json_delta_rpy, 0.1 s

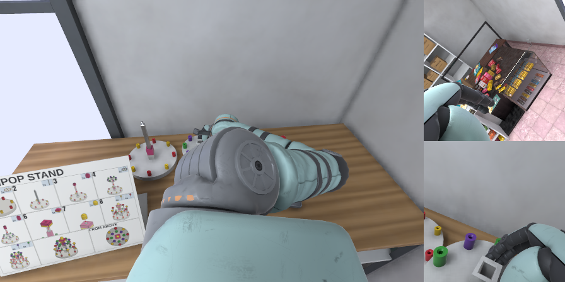R 93 -660 154, 44 3 -90, 7 -100 0, 21, tips 12 22 104, 20 55 105, 5 56 105. L 414 291 607, 1 0 -100, -100 0 -1, 81, tips 13 10 103, 18 -89 104, 3 -90 105. Base. Head -85 44. Camera -1 -84 718, 6 -72 -69, -100 -9 0

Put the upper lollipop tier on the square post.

{"right": {"position": {"x": 17.9, "y": -2.1, "z": 13.7}, "rotation": {"roll": 0.1, "pitch": 0.0, "yaw": 0.5}, "grip": 0.08}}
